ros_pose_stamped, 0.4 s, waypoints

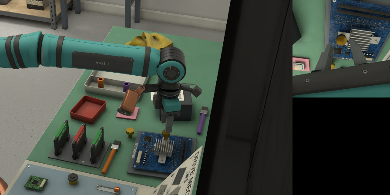R 839 222 91, 0 0 -100, 49 -87 0, 37. Camera 1078 -896 1056, -21 77 -60, 96 29 3
pose: {position: {x: 0.8394, y: 0.2224, z: 0.0911}, orientation: {x: 0.967, y: 0.255, z: 0.001, w: 0.002}}
gripper: {position: 0.0373}

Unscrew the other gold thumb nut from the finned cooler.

pose: {position: {x: 0.8398, y: 0.2224, z: 0.0616}, orientation: {x: 0.972, y: 0.235, z: 0.000, w: 0.002}}
